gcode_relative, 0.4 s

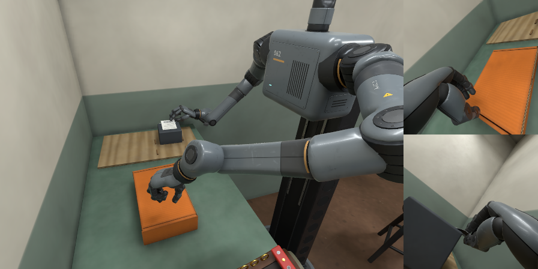R 399 -551 955, 89 -6 -46, 46 -2 89, 0, tips 17 38 124, 24 53 125, 6 52 125, -13 40 67. L 564 99 1013, -1 -8 -100, -82 58 -3, 26, tips 17 -26 123, 25 -68 125, 6 -68 124, -13 -40 66. Base. Camera 642 586 1495, -31 -82 -48, -94 34 2

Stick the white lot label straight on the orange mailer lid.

T1 G91 G1 X0.0 Y0.0 Z0.0 A0.0 B0.0 C0.0 S0.6
T1 M100 (thumb) 3.9 25.0 -12.6
T1 M100 (index) -1.3 -16.1 -7.4
T1 M100 (middle) 0.0 -14.9 -8.6
T1 M100 (ring) 0.0 0.0 -4.2
T2 G91 G1 X0.0 Y0.0 Z0.0 A0.0 B0.0 C0.0 S26.3
